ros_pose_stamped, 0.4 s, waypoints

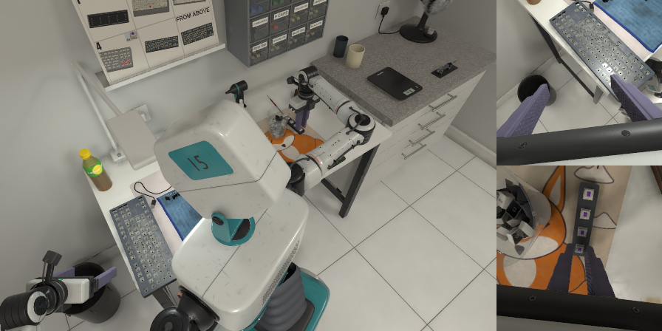R 224 -686 38, 0 0 -100, -35 -94 0, 20. L 368 256 172, 33 -47 -82, -82 -57 0, 104. Base. Camera -165 268 1021, 36 -51 -78, -82 -57 -1
right_pose: {position: {x: 0.2243, y: -0.6864, z: 0.0382}, orientation: {x: 0.984, y: -0.179, z: -0.001, w: 0.001}}
right_gripper: {position: 0.0201}
left_pose: {position: {x: 0.3682, y: 0.2560, z: 0.1720}, orientation: {x: 0.846, y: -0.440, z: 0.266, w: 0.140}}
left_gripper: {position: 0.1038}
base: {forward: 0.0000, left: 0.0000, turn_left: 0.000}

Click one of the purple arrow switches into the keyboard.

right_pose: {position: {x: 0.2239, y: -0.6868, z: 0.0275}, orientation: {x: 0.984, y: -0.178, z: 0.000, w: 0.001}}
left_pose: {position: {x: 0.3682, y: 0.2559, z: 0.1720}, orientation: {x: 0.846, y: -0.440, z: 0.266, w: 0.141}}
base: {forward: -0.0001, left: 0.0000, turn_left: 0.000}
